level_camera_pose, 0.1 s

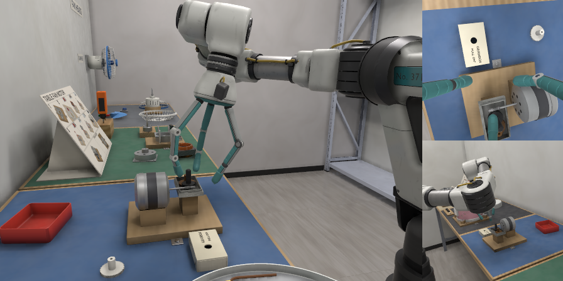R -27 215 591, -22 97 -8, -89 -16 43, 68, tips 0 -40 199, 35 20 199, -35 21 199. Camera 357, 0 24 97, 100 0 0
R493554398478597492411484543068t500500500i500500500m500500500

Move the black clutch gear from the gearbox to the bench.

R492552403474596494421483559067m500501500
